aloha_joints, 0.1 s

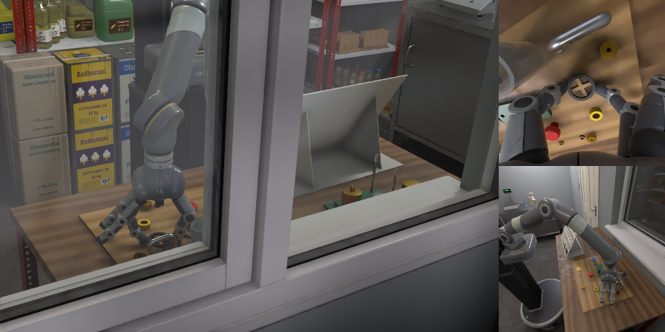R joints 24 61 -17 69 3 61 56, 629 -382 853, 0 0 -100, -46 -89 0, 51, tips 0 -39 176, 30 120 161, 0 35 178, -30 120 161. Torso joints 802. Base. Camera 1800 -945 1641, -75 51 -43, 54 84 6
[0.420, 1.071, -0.304, 1.204, 0.052, 1.071, 0.983, 0.33, 0.000, -0.039, 0.176, 0.030, 0.120, 0.161, 0.000, 0.035, 0.178, -0.030, 0.120, 0.161, 0.802, 0.000, 0.000, 0.000]

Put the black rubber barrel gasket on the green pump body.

[0.415, 1.046, -0.309, 1.215, 0.043, 1.088, 0.976, 0.25, 0.000, -0.034, 0.175, 0.030, 0.114, 0.166, 0.000, 0.028, 0.177, -0.030, 0.114, 0.166, 0.802, 0.000, 0.000, 0.000]
